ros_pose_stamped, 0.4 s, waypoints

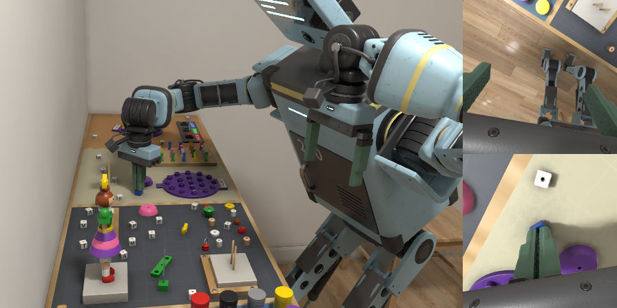R 478 -306 28, -1 0 -100, 49 -87 0, 2. L 321 244 280, 0 0 -100, 0 -100 0, 110. Base. Camera 876 809 576, -49 -80 -35, -86 50 8
right_pose: {position: {x: 0.4779, y: -0.3063, z: 0.0280}, orientation: {x: -0.968, y: -0.252, z: 0.003, w: 0.001}}
right_gripper: {position: 0.0023}
left_pose: {position: {x: 0.3210, y: 0.2444, z: 0.2802}, orientation: {x: 1.000, y: 0.001, z: 0.000, w: 0.001}}
left_gripper: {position: 0.1100}
base: {forward: 0.0000, left: 0.0000, turn_left: 0.000}

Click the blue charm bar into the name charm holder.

right_pose: {position: {x: 0.4739, y: -0.3130, z: 0.0600}, orientation: {x: -0.969, y: -0.247, z: 0.002, w: 0.001}}
right_gripper: {position: 0.0002}
base: {forward: 0.0005, left: 0.0006, turn_left: 0.001}
